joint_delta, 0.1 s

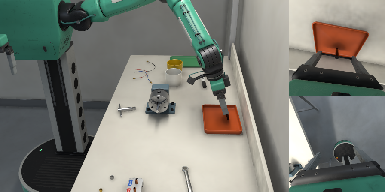R joints 112 3 -94 77 -68 92 -107, 570 101 303, 0 0 -100, 0 -100 0, 110. L joints -6 110 -37 76 105 -49 74, 369 874 79, 0 31 -95, -100 -3 -1, 99. Torso joints 635. Camera 1511 750 756, -86 -14 -49, -13 99 -5

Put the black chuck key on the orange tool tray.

R500499500499500500500500 L508484500495542484467490
